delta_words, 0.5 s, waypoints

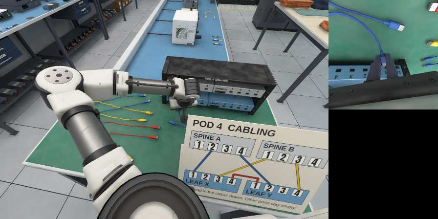R 72 531 452, -7 91 41, -98 0 -18, 13. Base. Head -10 50. Camera 591, 0 77 64, 100 0 0

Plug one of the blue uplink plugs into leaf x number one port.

R left 12 down 20 near 4 ccw 39 close 13 B500500500
